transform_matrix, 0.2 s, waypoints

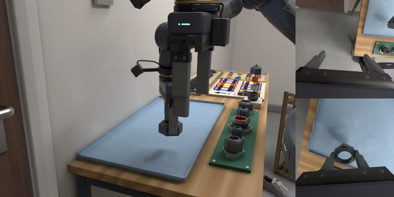R 458 178 898, 1 1 -100, 50 -86 0, 54. L 341 413 1050, 0 0 -100, 0 -100 0, 110. Base. Camera 240 806 1164, 39 -88 -28, -91 -41 -1
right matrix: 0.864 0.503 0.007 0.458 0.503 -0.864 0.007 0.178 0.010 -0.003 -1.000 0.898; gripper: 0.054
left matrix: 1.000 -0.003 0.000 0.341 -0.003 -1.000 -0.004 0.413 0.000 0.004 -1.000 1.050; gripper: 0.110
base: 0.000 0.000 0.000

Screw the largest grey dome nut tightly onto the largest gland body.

right matrix: 0.702 0.713 0.001 0.406 0.713 -0.702 0.000 0.122 0.001 0.000 -1.000 0.908; gripper: 0.044
left matrix: 1.000 -0.001 -0.001 0.341 -0.001 -1.000 -0.002 0.413 -0.001 0.002 -1.000 1.051
